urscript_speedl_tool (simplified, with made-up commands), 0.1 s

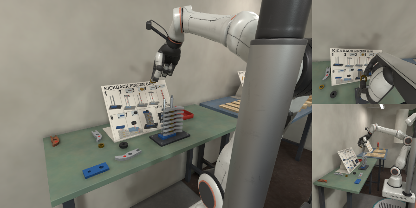R -11 142 786, -31 95 -7, -5 6 100, 9, tips 24 45 156, 25 87 156, 9 64 89, -14 61 79, -31 59 73. Base. Camera 451, 1 30 95, 100 -2 0

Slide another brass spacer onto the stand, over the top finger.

speedl(in_tool([-0.228, 0.077, -0.027, 0.10, -0.01, -0.43]), a=5)
rq_move(255)
set_thumb([0.000, 0.000, 0.000])
set_index([0.000, 0.000, 0.000])
set_middle([0.000, 0.000, 0.000])
set_ring([0.000, 0.000, 0.000])
set_little([0.000, 0.000, 0.000])
set_base([0.000, 0.000, 0.00])
